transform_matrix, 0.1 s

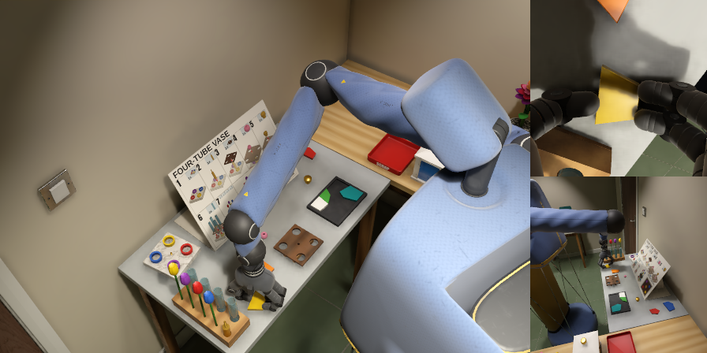R 446 233 10, 0 -1 -100, -73 -68 0, 33, tips 0 -29 159, 15 26 160, -15 26 160. Base. Camera -281 578 1460, 58 -32 -75, -53 -84 -5
matrix: 0.678 -0.735 -0.002 0.446 -0.735 -0.678 -0.005 0.233 0.002 0.005 -1.000 0.010; gripper: 0.033; thumb: 0.000 -0.029 0.159; index: 0.015 0.026 0.160; middle: -0.015 0.026 0.160
base: 0.000 0.000 0.000

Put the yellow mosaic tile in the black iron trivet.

matrix: 0.678 -0.735 -0.002 0.445 -0.735 -0.678 -0.005 0.233 0.003 0.005 -1.000 0.011; gripper: 0.019; thumb: 0.000 -0.021 0.155; index: 0.015 0.020 0.158; middle: -0.015 0.019 0.157
